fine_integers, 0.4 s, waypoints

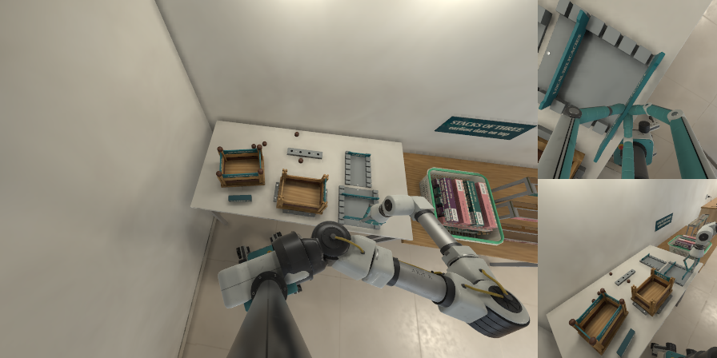R 59 -559 89, 0 0 -100, -88 47 0, 1, tips 0 -10 199, 4 4 199, -4 4 198. Base. Camera 27 -32 1135, 37 -12 -92, -34 -94 -1
5938,-55891,8898,-16115,26961,-67,124,0,-954,19924,381,406,19881,-442,400,19842,0,0,0

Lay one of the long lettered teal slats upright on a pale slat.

8882,-51378,18878,-16110,26951,-96,1438,0,796,19261,-1518,-857,18935,1345,-847,18995,12,-1,3
